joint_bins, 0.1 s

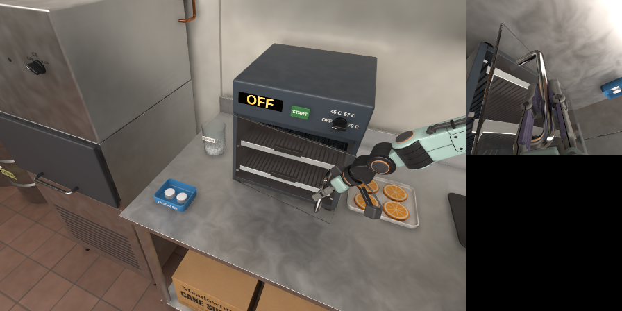R joints -39 34 4 106 13 14 17, 383 274 152, 45 15 -88, -32 95 0, 12. Camera 43 646 642, 72 -28 -63, -36 -93 1

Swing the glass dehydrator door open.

119 133 131 118 138 136 138 0
